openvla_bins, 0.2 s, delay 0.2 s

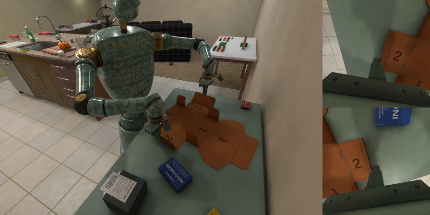R -16 147 755, 6 78 62, -64 51 -57, 0. L 296 -90 1044, 2 82 57, -65 45 -62, 0. Base. Camera 638, -5 -80 -60

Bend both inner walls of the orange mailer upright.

141 123 143 136 133 122 0 115 141 119 118 124 134 0 128 128 128
